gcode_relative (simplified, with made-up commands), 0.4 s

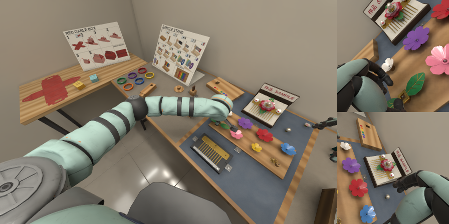R 422 -331 993, 0 0 -100, 100 0 0, 81, tips 13 -10 103, 18 89 104, 3 90 105. L 525 -90 838, 0 0 -100, -91 42 0, 16, tips 14 -20 90, 14 -59 92, 5 -37 62. Base. Camera 163 25 1315, 57 24 -79, 32 -94 -6

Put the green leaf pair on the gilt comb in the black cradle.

T1 G91 G1 X-0.2 Y0.3 Z0.6
T2 G91 G1 X-0.1 Y1.1 Z-1.8
